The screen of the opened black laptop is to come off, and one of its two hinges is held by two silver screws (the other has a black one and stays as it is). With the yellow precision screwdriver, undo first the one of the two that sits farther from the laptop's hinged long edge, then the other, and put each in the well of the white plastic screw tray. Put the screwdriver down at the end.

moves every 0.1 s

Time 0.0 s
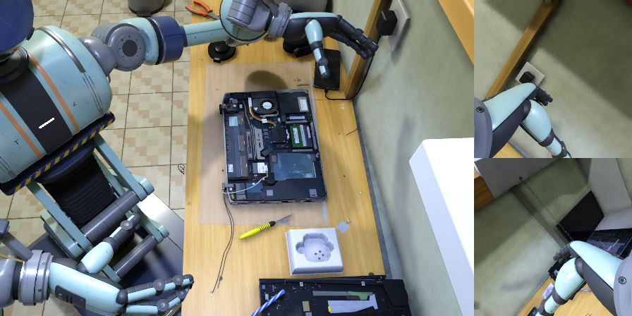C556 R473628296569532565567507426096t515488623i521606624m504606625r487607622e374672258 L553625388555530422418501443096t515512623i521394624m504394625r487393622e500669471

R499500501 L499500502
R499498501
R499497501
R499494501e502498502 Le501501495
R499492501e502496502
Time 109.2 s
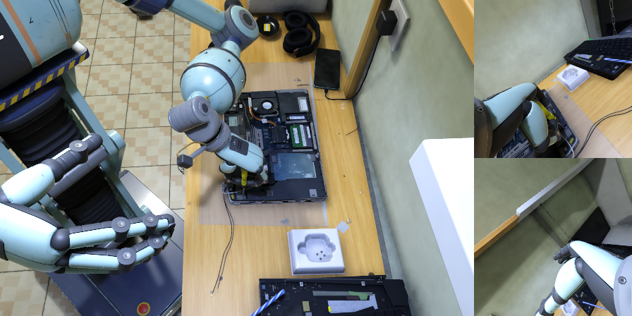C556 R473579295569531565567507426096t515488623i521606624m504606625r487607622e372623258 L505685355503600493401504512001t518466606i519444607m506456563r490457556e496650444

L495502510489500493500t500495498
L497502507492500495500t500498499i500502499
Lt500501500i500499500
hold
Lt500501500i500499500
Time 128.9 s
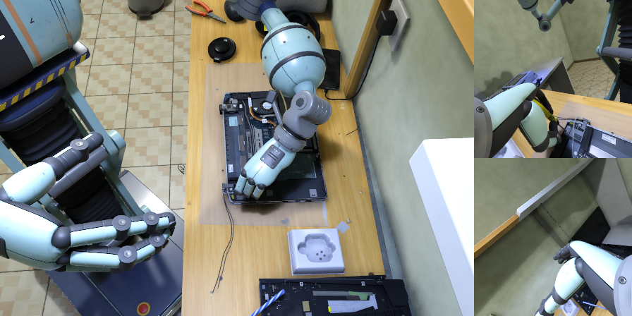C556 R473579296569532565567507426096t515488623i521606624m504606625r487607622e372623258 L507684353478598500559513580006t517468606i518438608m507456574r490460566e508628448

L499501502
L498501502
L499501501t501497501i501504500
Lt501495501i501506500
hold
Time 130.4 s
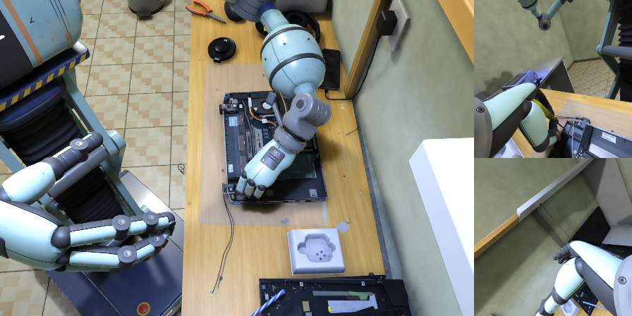C556 R473579296569532565567507426096t515488623i521606624m504606625r487607622e372623258 L507686353479598500559513580000t518466606i519444608m507456568r490460561e507629448

L492501502500500490500m500500497r500499497
L490501502500500487500
L490501502500500486500
L492502502501491489500t501494498m500500497r500499498
L497502501501474495500
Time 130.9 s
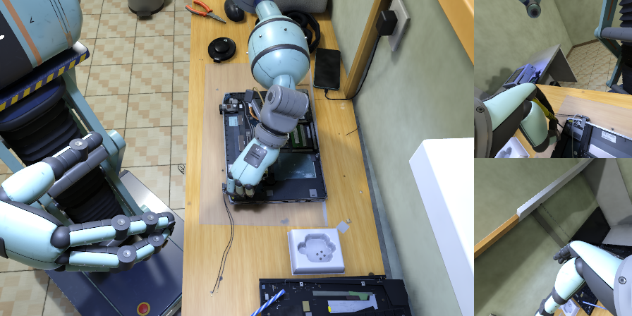C556 R473579296569532565567507426096t515488623i521606624m504606625r487607622e372623258 L504685353498600500559501581000t517466606i519444608m507456565r490459558e507626452

L500502502500463499500
L501502503500460500500m500499499r500499499
L500502502500460500500
L500501502500460500500
L501501502500459500500
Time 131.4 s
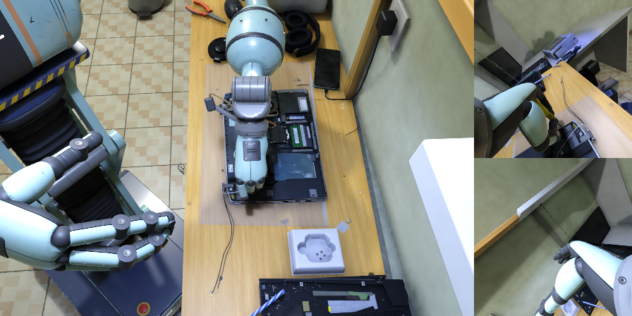C556 R473579296569532565567507426096t515488623i521606624m504606625r487607622e372623258 L505685353500600501488499599001t518466606i519444608m507455563r490457556e504625460

L501502502500459499500
L501502503500460499500
L500502503500460499500
L500502503500459499500
L501501503500459500500
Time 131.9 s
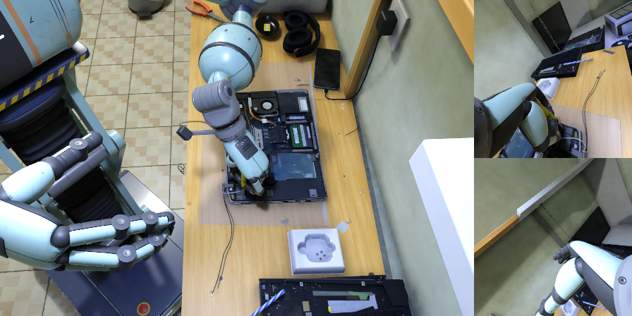C556 R473579296569532565567507426096t515488623i521606624m504606625r487607622e372623258 L506685354500600500422500563001t518466606i519444608m507455563r490457556e501638453

L500501503500460500500
L500502503501460499500
L498502505497471498500
L496502507492488495500
L495502509489497493500
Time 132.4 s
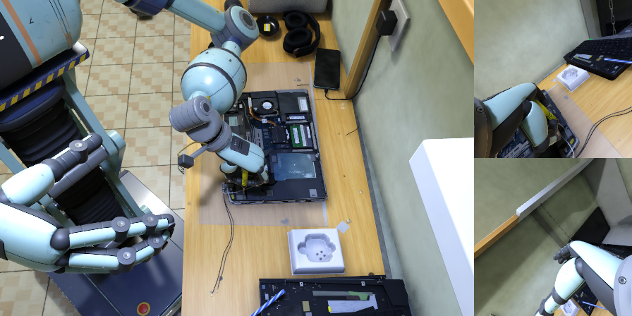C556 R473579295569531565567507426096t515488623i521606624m504606625r487607622e372623258 L505685355503600494401503513001t518466606i519444608m507455563r490457556e496650443

L495502510488499493500t500495498
L496502508491500495500t500498499i500503499
Lt500501500i500500499
Li500499500
Lt500501500i500499500
